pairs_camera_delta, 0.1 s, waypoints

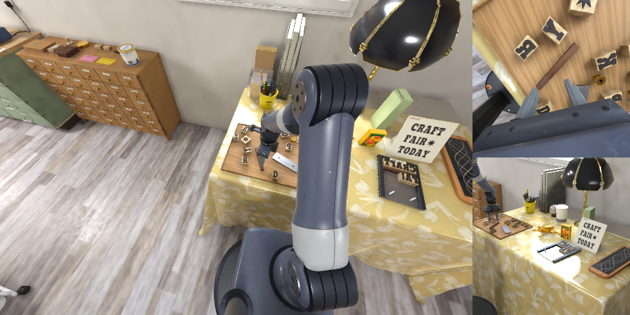R 129 -3 825, 0 55 84, 40 -77 50, 54. Base. Camera 751, 0 -56 -83

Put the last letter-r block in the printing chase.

position x=-67 y=-7 z=+4 rotation rx=+0.1 ry=-10.7 rz=-15.8 | base forward=+0 left=+0 turn_left=+0.0
